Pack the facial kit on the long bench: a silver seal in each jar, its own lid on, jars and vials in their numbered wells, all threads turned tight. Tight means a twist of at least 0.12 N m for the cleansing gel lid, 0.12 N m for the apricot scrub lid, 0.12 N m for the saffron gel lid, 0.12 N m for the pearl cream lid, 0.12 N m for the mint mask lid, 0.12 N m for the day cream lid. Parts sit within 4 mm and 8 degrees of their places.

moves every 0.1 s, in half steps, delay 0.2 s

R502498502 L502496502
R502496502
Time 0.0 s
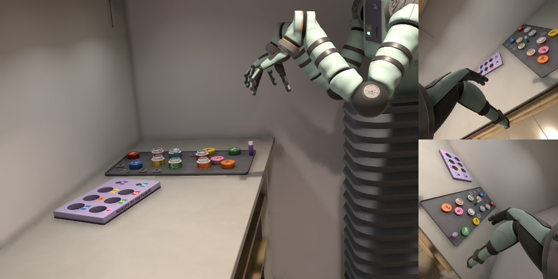C514 R542570703500600500400500505080t513490603i518589604m503590605e614579705 L539560605500600500600500495081t513510603i518411604m503410605e596563557

Re489506487 Le489502495
Re482514478 L502496500e481504490
Re477518472 Le475504488
Re478514474 Le477500488
R502496500 L502498502
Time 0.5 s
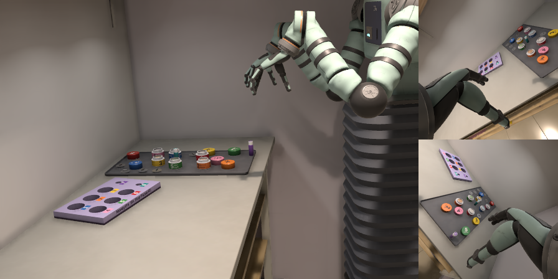C514 R542570703500600500400500505080t513490603i518589604m503590605e612581702 L539560605500600500600500495081t513510603i518411604m503410605e594563556

Re493504493 L504496502
hold
hold
hold
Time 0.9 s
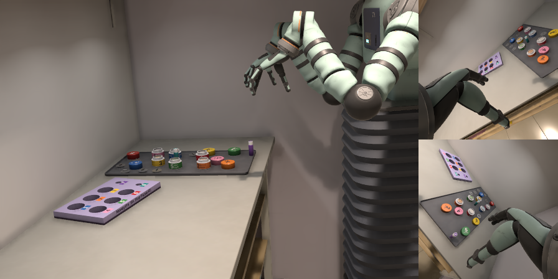C514 R541569703500600500400500505080t513490603i518589604m503590605e609583698 L539560605500600500600500495081t513510603i518411604m503410605e591563554

hold
hold
Re498504540
Re495506579
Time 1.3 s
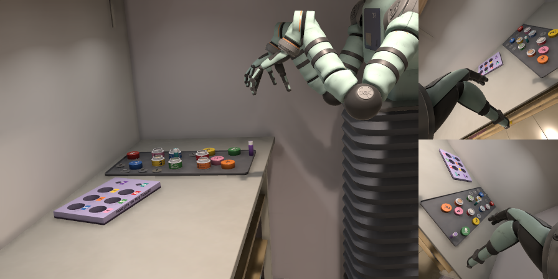C514 R542569703500600500400500505080t513490603i518589604m503590605e609583698 L539560605500600500600500495081t513510603i518411604m503410605e590563554

R502498502e492502591
Re489494597
Re488484606
Re486472612
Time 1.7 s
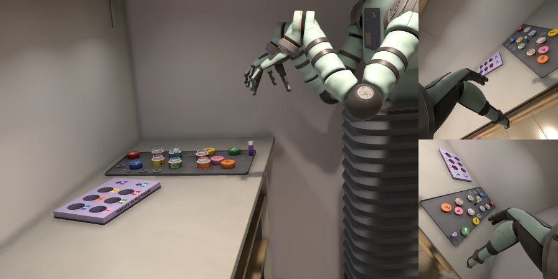C514 R542570703500600501400500505080t513490603i518589604m503590605e608583712 L539560605500600500600500495081t513510603i518411604m503410605e591563554

Re484458614
Re484444614
Re482432608
Re481422598
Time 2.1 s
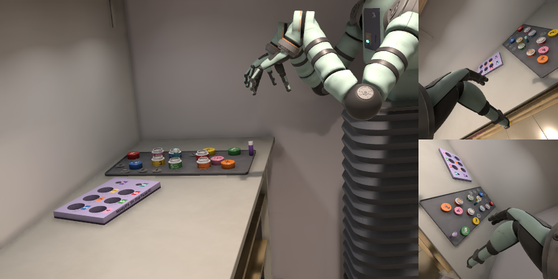C514 R542570703500600501400500505080t513490603i518589604m503590605e605578735 L539560605500600500600500495081t513510603i518411604m503410605e591563554

R502500502
L501496516
hold
R502498502
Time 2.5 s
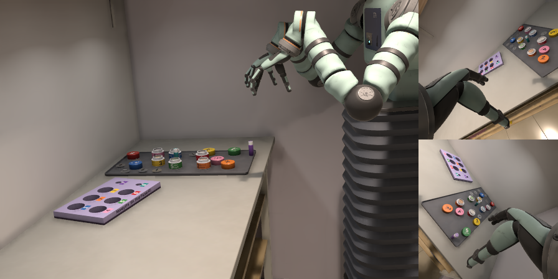C514 R542570702500600501400500505080t513490603i518589604m503590605e604573744 L539560604500600500600500495081t513510603i518411604m503410605e590563554

hold
B500501500
B502509500
B506523500
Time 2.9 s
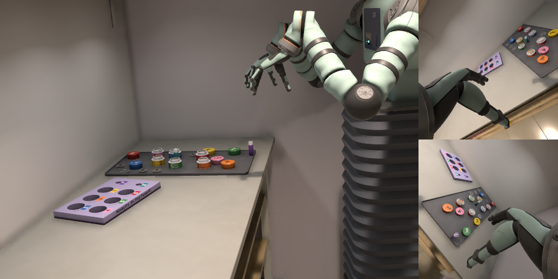C514 R542570702500600500400500505080t513490603i518589604m503590605e604573744 L539560605500600500600500495081t513510603i518411604m503410605e590563554

B510537499
B512546499
B513550499
B512547500
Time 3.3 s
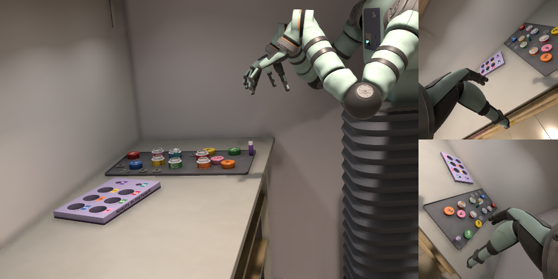C514 R540570696500600499400500505080t513490603i518589604m503590605e601573734 L537559599500600499600500495081t513510603i518411604m503410605e588563545

R505498508498500500500 B510538500
B506525499
R508498521
B500501496
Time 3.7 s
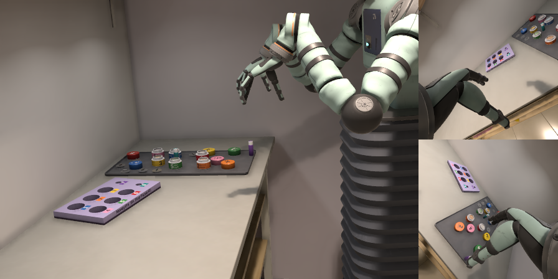C514 R532570671501600501400501505080t513490603i518589604m503590605e595573715 L529560574501600501600499495081t513510603i518411604m503410605e581563526

B500500490
B500502482
B500504475
R499496488 B501506468
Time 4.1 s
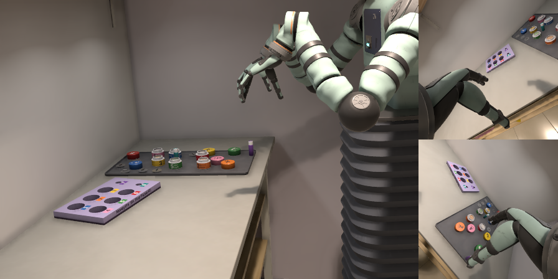C514 R534570674500600499400500507080t513490603i518589604m503590605e596573714 L529559577500600500600500493081t513510603i518411604m503410605e578563524

B501507461
B501507455
B501508449
B501509444
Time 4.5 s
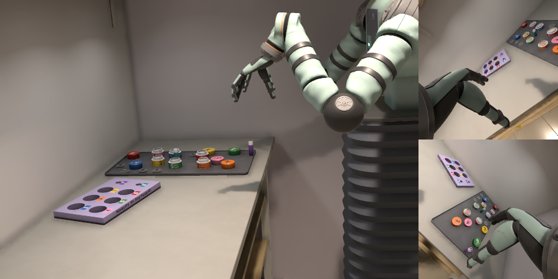C514 R538570679500600500401500516080t513490603i518589604m503590605e604573714 L524560583501600500599500483081t513510603i518411604m503410605e570563528

B501509439
B502510434
B502511430
B502512426
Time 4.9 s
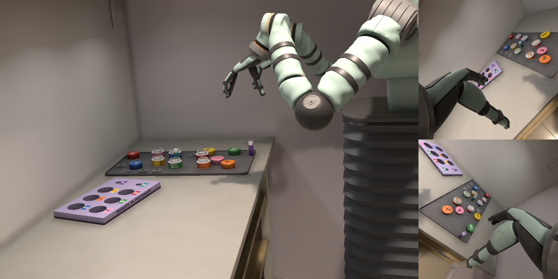C514 R549570692500600499406500533080t513490603i518589604m503590605e620573715 L519560600500600500594500467081t513510603i518411604m503410605e554563537

B502512424
B502512421
B502513420
B502513418
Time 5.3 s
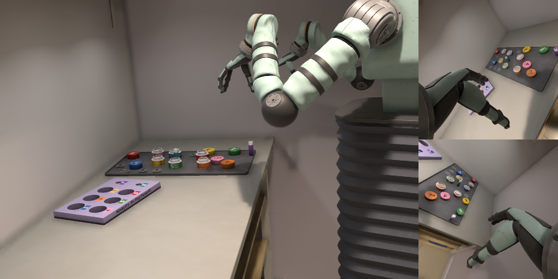C514 R566570705500600499415500553080t513490603i518589604m503590605e640573711 L516560622501600500584500446081t513510603i518411604m503410605e536563552

B502513418
B502513418
B502513419
B502512420
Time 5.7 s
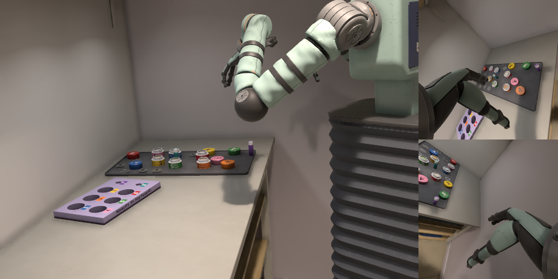C514 R588570714500600499431500573080t513490603i518589604m503590605e662573701 L519560647500600500568500427081t513510603i518411604m503410605e520563574

B502512422
B501512425
B501511428
B502511432
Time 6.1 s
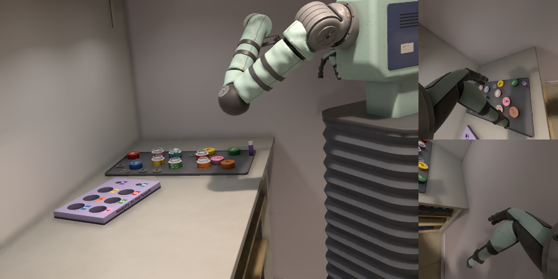C514 R611570718500600499452500587080t513490603i518589604m503590605e679573687 L527560669500600500548500412081t513510603i518411604m503410605e511563599

B502510436
B501509441
B501508446
B501508452
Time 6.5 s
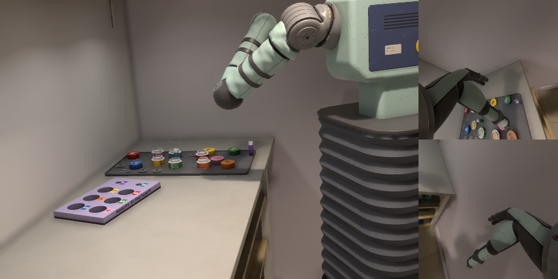C514 R631570716500600500471500596080t513490603i518589604m503590605e691573672 L539560686500600500528500404081t513510603i518411604m503410605e508563621

B501507458
B501506464
B500504471
B500503478
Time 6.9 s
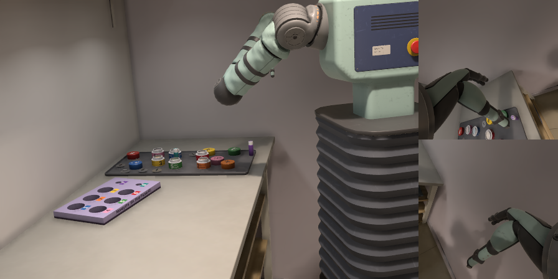C514 R645570713499600500486500599080t513490603i518589604m503590605e698573660 L550560697500600500514500401081t513510603i518411604m503410605e509563637

B500502485
B500502492
hold
hold
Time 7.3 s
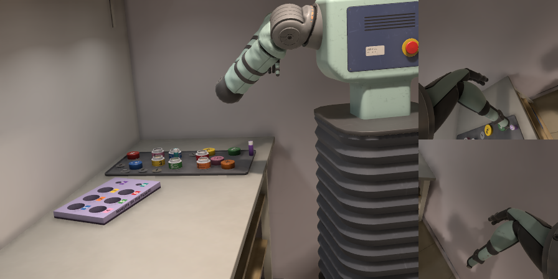C514 R652570710499600500493500600080t513490603i518589604m503590605e700573653 L555560702500600500506500400081t513510603i518411604m503410605e511563645

hold
hold
hold
R502502498e506498503 L502500498e482488502
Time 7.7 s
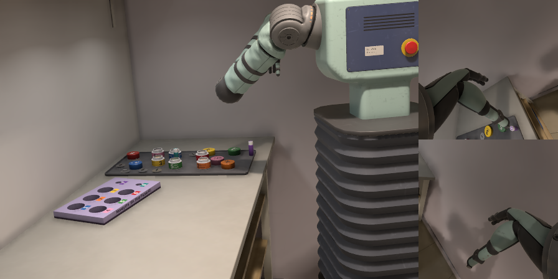C514 R652570710500600500494500600080t513490603i518589604m503590605e700573653 L555560702500600500506500400081t513510603i518411604m503410605e511563645

R500512498e521500508 L502512498e448462503
R500528498e532506515 L500528498e432452504
R500542498e538512517 L498542498e438460504
R500552500e539514514 L498550500e450472503
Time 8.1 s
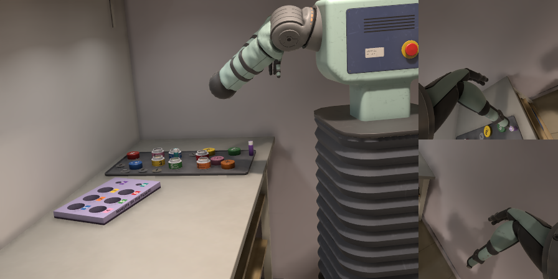C514 R652573710500600500494500600080t513490603i518589604m503590605e702573654 L556562702500600500506500400081t513510603i518411604m503410605e505559645

R502546500e534514515 L500546500e464484503
R502540498e530514517 L502540498e474494506
R500536498e526512520 L502536498e481500510
R502536498498500500500e524512520 L500534498e485502509
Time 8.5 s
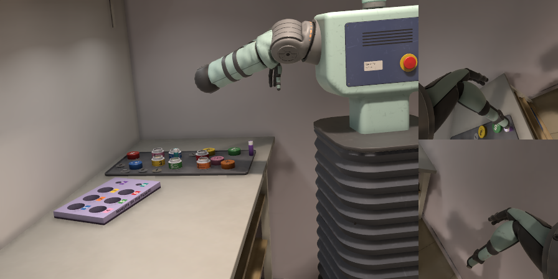C514 R652584710500600500494500600080t513490603i518589604m503590605e711576656 L555574702500600500506500400081t513510603i518411604m503410605e494553646

R502536498e526508520 L500536498e485502509
R500536498e528502522 L500536496e487502509
R500532496e528496524 L500532496e487498509
R500520496e527486528 L502520496e489492513
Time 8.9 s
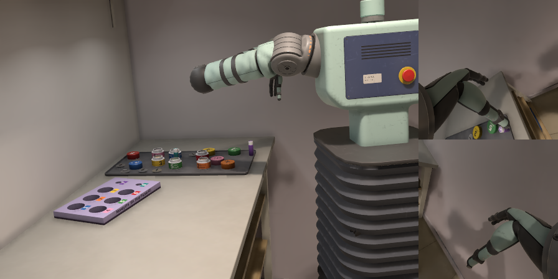C514 R652593710500600499494501600080t513490603i518589604m503590605e717578661 L555583702500600500506500400081t513510603i518411604m503410605e490553648

R500504496502500500500e522474524 Le493484509
R502496498e513478511
L500494496
hold
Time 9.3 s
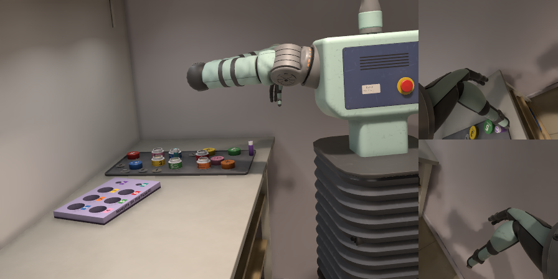C514 R652597710500600500494500600080t513490603i518589604m503590605e722575666 L555587702500600500506500400081t513510603i518411604m503410605e488552650

hold
hold
Li499500500m500504500
R500498498 Li498500500m500524497
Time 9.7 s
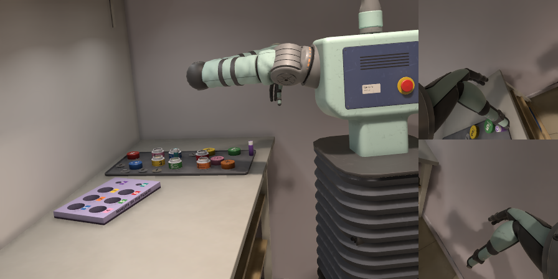C514 R652597710500600500494500600080t513490603i518589604m503590605e723574666 L555586701500600500506500400081t513510603i518411604m503410605e488551649

Li496500500m501545480
Li496500500m501545466
Lm501527462
Lm500508478
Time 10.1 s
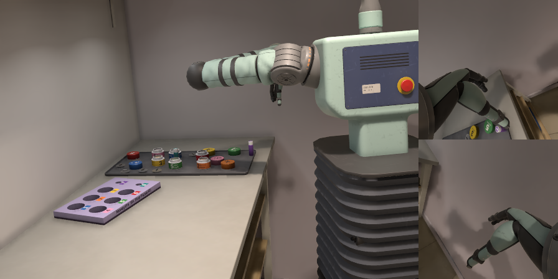C514 R652597710500600500494500600080t513490603i518589604m503590605e723574666 L555587702500600500506500400069t513510603i515411604m505446595e488551649

Lm501502490
Lm500501496
L500498498t500498501i500502501
R500498496 L489498495500498500500t500493501i500507499
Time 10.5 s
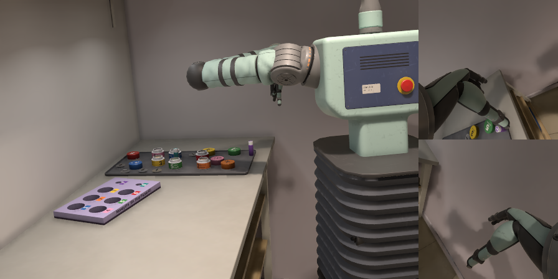C514 R652597710500600500494500600080t513490603i518589604m503590605e723574666 L555587702500600500506500400060t513511603i513412604m505463564e488551649

R497498494 L475498490500496500500t500490498i500512494
R493496491 L442498481500488500500t500488494i500513489
R491496487 L409498470500482500500i500511488
R486496481 L390500464500478500500i500510492
